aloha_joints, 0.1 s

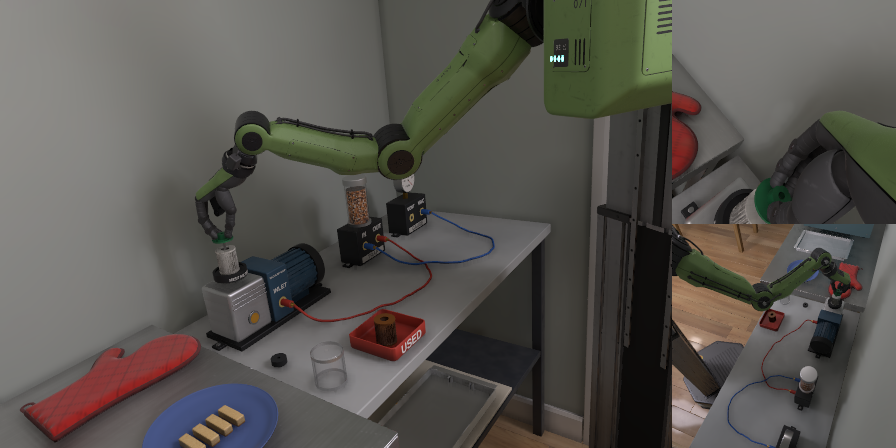R joints 38 22 73 -80 29, 650 -388 238, 0 0 -100, 79 -61 0, 12, tips 15 33 124, 23 60 125, 6 60 125, -10 43 55. Torso joints 800. Base. Camera 696 637 560, -26 -91 -32, -94 31 -13
[0.662, 0.379, 1.276, -1.391, 0.511, 0.12, 0.015, 0.033, 0.124, 0.023, 0.060, 0.125, 0.006, 0.060, 0.125, -0.010, 0.043, 0.055, 0.800, 0.000, 0.000, 0.000]

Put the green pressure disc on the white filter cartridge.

[0.658, 0.378, 1.269, -1.379, 0.509, 0.00, 0.015, 0.049, 0.118, 0.022, 0.052, 0.122, 0.006, 0.052, 0.122, -0.010, 0.043, 0.055, 0.800, 0.000, 0.000, 0.000]
